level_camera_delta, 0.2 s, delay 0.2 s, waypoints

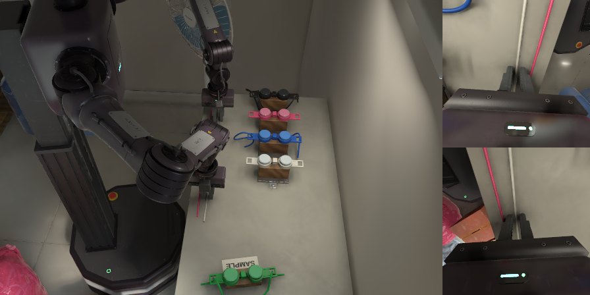R -49 1044 707, 0 100 0, 99 0 -11, 14. L -17 1045 1045, 0 100 -1, -100 0 4, 14. Base. Camera 1057, 0 76 65, 100 1 0

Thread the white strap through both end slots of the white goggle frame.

R500502500500499500486 L500501500501500500486 B500500500
